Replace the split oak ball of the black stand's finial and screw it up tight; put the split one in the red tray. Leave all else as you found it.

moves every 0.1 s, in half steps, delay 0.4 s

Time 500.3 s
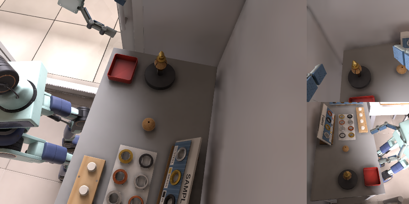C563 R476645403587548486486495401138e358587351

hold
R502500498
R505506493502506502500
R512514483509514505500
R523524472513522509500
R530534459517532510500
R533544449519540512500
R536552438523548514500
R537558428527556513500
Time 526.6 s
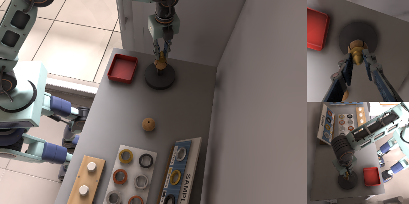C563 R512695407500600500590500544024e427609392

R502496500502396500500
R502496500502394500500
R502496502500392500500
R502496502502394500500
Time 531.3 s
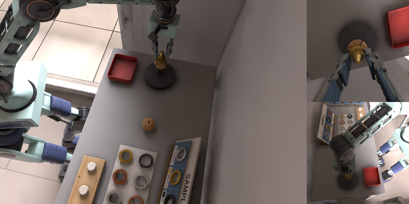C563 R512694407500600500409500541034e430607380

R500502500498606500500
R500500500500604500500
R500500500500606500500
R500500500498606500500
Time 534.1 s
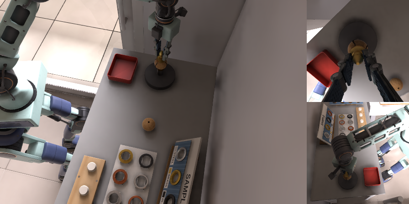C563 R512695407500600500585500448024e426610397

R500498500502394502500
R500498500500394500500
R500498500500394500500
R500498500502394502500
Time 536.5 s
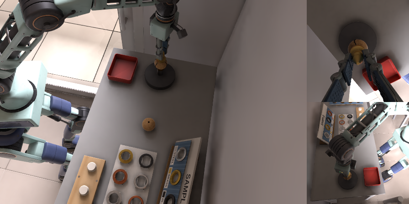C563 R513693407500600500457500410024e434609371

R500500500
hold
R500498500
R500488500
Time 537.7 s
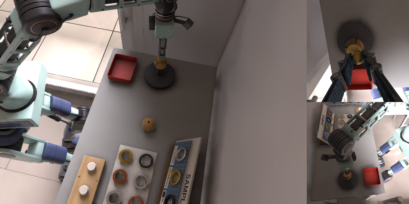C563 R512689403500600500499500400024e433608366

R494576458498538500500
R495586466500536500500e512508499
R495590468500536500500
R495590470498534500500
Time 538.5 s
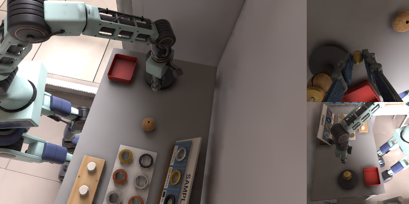C563 R509712379499600500448500414024e431607359

R500524500
R500508500
hold
hold
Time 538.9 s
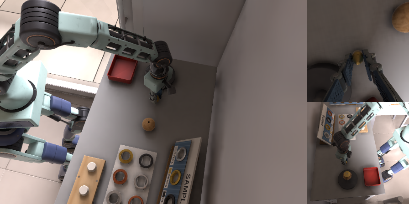C563 R509729375500600500435500424024e437612358

R500500500
hold
hold
hold
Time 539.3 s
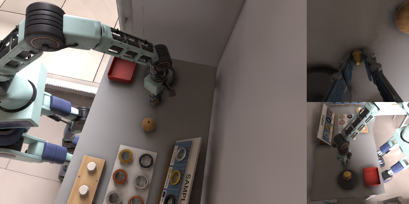C563 R509732375499600500435500424024e438613358

R500500500500500500518
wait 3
R500496500
R500486500
R500468498
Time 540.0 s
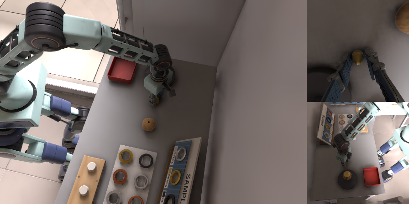C563 R509732375500600500435500424037e438613358

R500444500500500498500
R502424504500496496513
R501416514495488490500
R502414522492482483500
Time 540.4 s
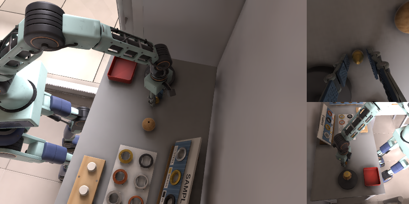C563 R509730375500600500435499424042e436612358

R503420530490478479500
R505426532488476477500
R505430534488476475500
R503434536490476475500
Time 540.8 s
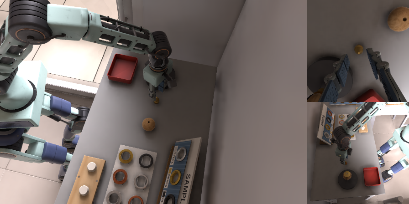C563 R509715376504600498438501421042e430606359

R504444542490476477500
R505458552490476477500
R506470564488476475500
R504482566490476477500
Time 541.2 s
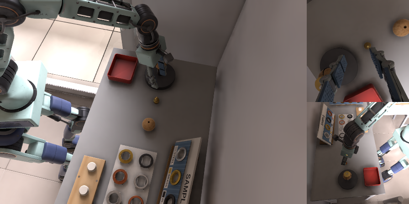C563 R510698383523597492454504412055e417596364

R504492566490478479500
R503496556492484483500
R504498540495488488500
R504498520497492492500
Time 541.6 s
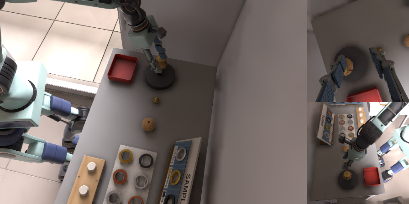C563 R511688396544589490473503404055e406591370

R501500508
hold
R500500500
hold
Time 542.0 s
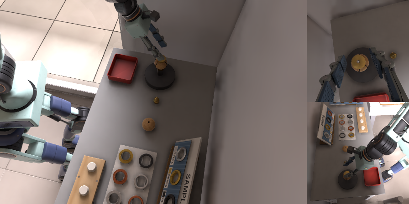C563 R511687406554584491484500401055e404591373

hold
R500512500
R500526500
R500542498
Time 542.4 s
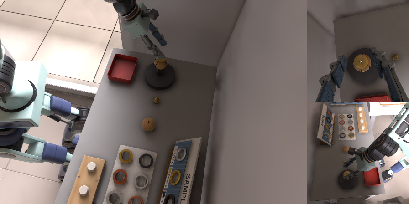C563 R511687407556583492486500401055e404591373

R498548498
R498540498
R500524500
R500512500
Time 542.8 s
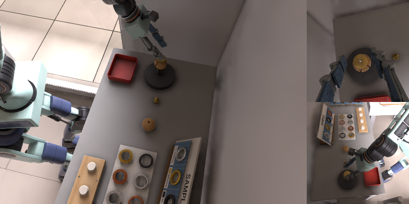C563 R511691407556583492486500401055e406592374

hold
hold
R500500500500500500477
R500500500
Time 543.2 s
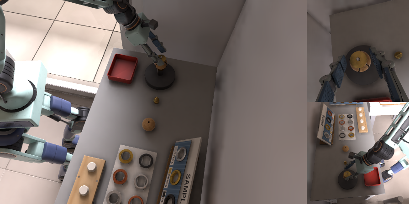C563 R511698407556583492486500401055e408593375

hold
hold
hold
hold
R500500498500500500494
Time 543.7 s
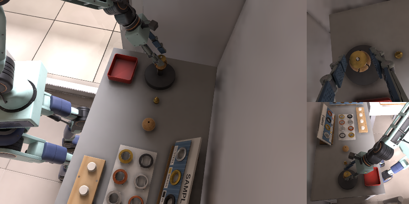C563 R511698407556583492486500401049e409593375

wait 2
R500488500
R500474500
R500462498
R503460492
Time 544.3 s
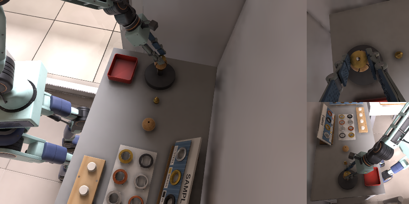C563 R511698407556583492486500401037e409593375

R517470472
R533486451500498500500
R548508431502494500500
R555524420502494500500
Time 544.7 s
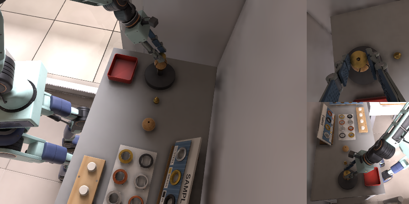C563 R511692407555583492486500401037e406591373

R549548425500494500500
R542570434498494500500
R533584447500494498500
R530594453500494498500
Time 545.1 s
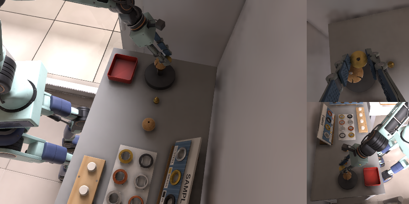C563 R519691395555583494488500401037e410593368

R528596457
R525594464500496500500
R516584474500496500500
R507570487
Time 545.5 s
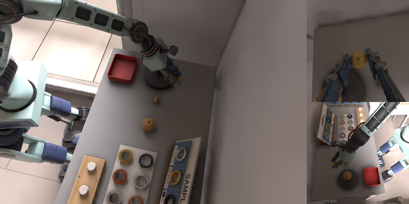C563 R528704383555583496492500400037e419597364

R502546498
R500526500
hold
R500502500
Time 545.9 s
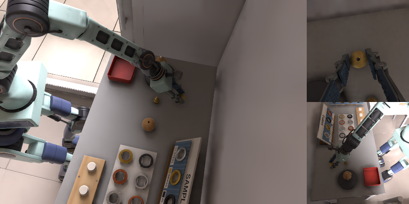C563 R533725374555583498495500400037e431606364

hold
hold
R500500500500500500518
hold
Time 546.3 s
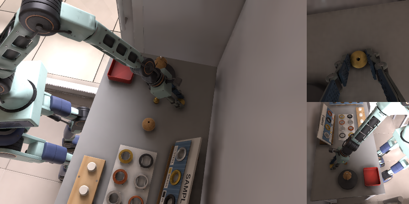C563 R533732374556583498496500400037e434610369

hold
hold
R498498500
R498488500
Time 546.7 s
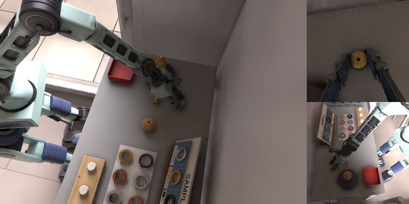C563 R533732374556583498496500400048e435610369

R500474500
R496450504
R491430513500502500523
R482416524500502498500
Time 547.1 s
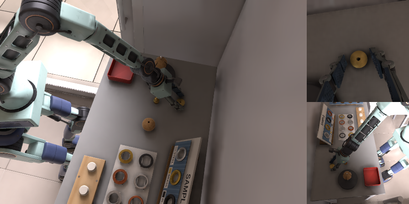C563 R533731374556583498496500400055e434610369

R475412535500504498500
R472412539500504500500
R470412541500504500500
R466418543500506498500
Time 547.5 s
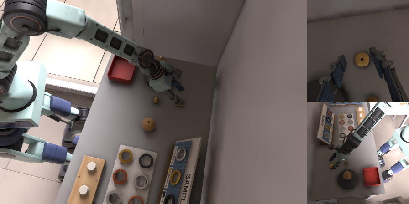C563 R532719376556583497495500400057e429605364

R463422554500506498500
R454442565500506500500
R449464573500506500500
R448484571500504498500
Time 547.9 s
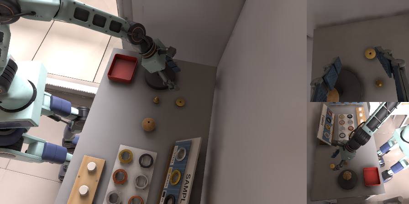C563 R525699384557582495491500400078e416596364

R452494565500504498500
R464500546
R479502528
R491502513
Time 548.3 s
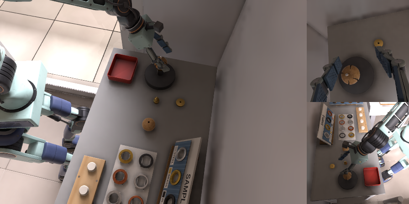C563 R514688399558581493487500401078e405591369

hold
R500500500
hold
R500502500
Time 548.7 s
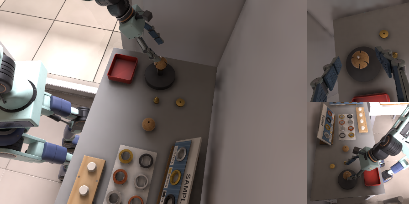C563 R507688408558581492486500401078e401590373

R504512500
R506524499
R510544499
R514562499
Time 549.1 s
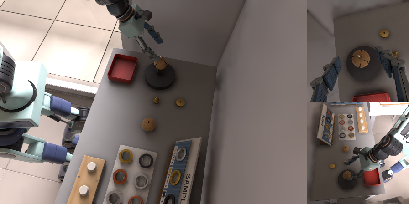C563 R507688408558581492486500401078e401590373

R514572499
R510566497
R504550500
R500532500
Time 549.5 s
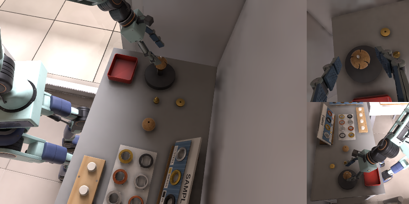C563 R509695408558581492486500401078e404591374

R498514500
hold
hold
R502498500500500500468
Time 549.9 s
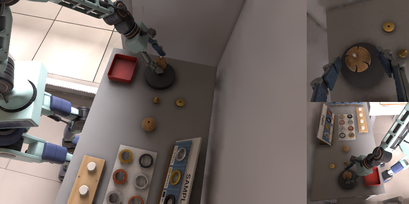C563 R511709408558581492486500401078e413595378

hold
R500500500
hold
hold
hold
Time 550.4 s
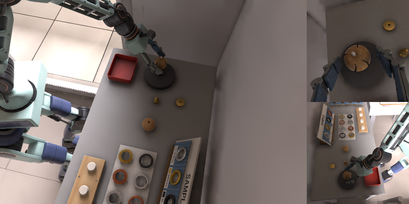C563 R511709407558581492486500401077e413595378

hold
R500500500498500500493
R500500500498500500504
hold
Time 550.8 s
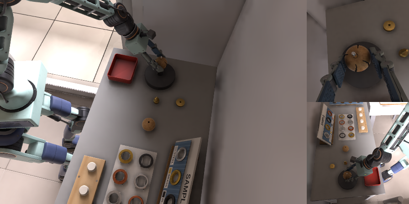C563 R511709407558581492486500401052e413595378

hold
hold
hold
R500488500
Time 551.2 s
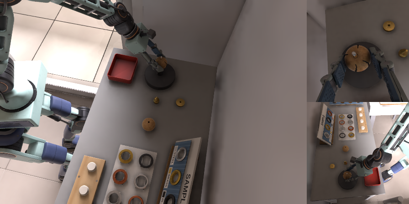C563 R511709407558581491486500401052e413596378

R500474500
R500458500
R500448500
R500440500
R500442500
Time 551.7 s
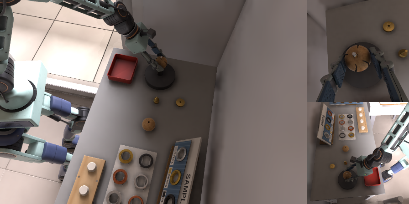C563 R511707407558581491486499401052e413595378

R496444500
R486450503502502500500
R461470510
R435494514500504502500
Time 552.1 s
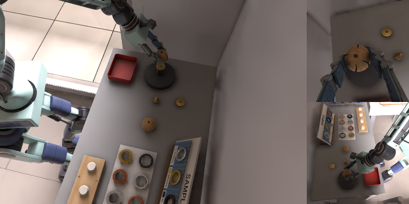C563 R511694407558581491486500401052e406592374

R417514518500504504500
R412530520500504504500
R417548518498506504500
R423562517499506506500
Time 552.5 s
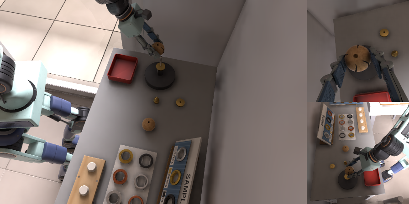C563 R503688409558581491484501401052e398589373

R429570517501504506500
R433570514502504504500
R439566512502504504500
R447558511500504504500
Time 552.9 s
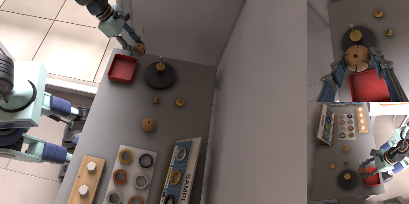C563 R486695413556582489481500402052e392587374

R461542510500502504500
R476526506
R490512501500502502500
hold
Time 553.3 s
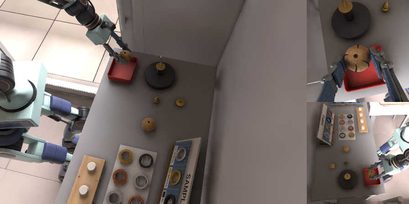C563 R472710416553584488478500402052e394588378

hold
R502512498
R504528498
R504548498
